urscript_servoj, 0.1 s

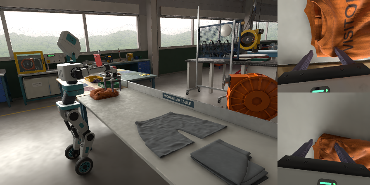R joints 94 5 -112 55 -75 74 -38, 579 -51 869, 3 -1 -100, -100 8 -3, 96. L joints 89 23 -99 63 92 -80 -52, 588 164 869, 2 -1 -100, -100 4 -3, 96. Torso joints 360. Base. Camera -547 -2021 1417, 58 77 -25, 79 -61 -5
servoj([1.6459, 0.0883, -1.9555, 0.9640, -1.3114, 1.2945, -0.6569]) # right
rq_move(63) # right
servoj([1.5453, 0.3957, -1.7271, 1.1045, 1.6124, -1.3893, -0.9014]) # left
rq_move(64) # left
set_torso([0.360])
set_base([0.000, 0.000, 0.0000])

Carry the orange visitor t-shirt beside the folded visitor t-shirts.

servoj([1.6385, 0.0745, -1.9531, 0.9257, -1.3101, 1.2996, -0.6793]) # right
servoj([1.5424, 0.3822, -1.7239, 1.0753, 1.6119, -1.3894, -0.9174]) # left
